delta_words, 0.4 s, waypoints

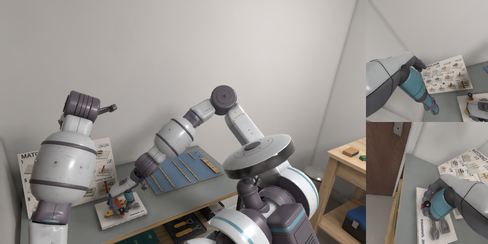R -248 812 856, 0 100 -1, -100 0 -6, 18, tips 18 38 152, 34 75 154, 9 78 155. L -367 435 793, -11 97 23, 71 24 -67, 119, tips 22 14 152, 30 -130 154, 6 -130 154. Base. Camera 884, 1 40 92, 100 -3 0

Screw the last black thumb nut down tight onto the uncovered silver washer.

R left 1 up 2 away 1 cw 16 close 15t511530489i497486495m499482492 L right 1 B500500500
